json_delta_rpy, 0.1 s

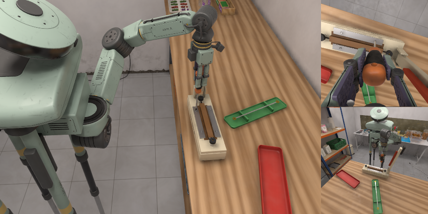R 616 197 236, 0 0 -100, -28 96 0, 31. Base. Camera 443 -657 889, 2 73 -68, 100 -4 -1

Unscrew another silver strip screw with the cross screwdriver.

{"arm": {"position": {"x": 1.0, "y": -0.7, "z": -0.7}, "rotation": {"roll": 0.0, "pitch": 0.1, "yaw": 10.0}, "grip": 0.18}}
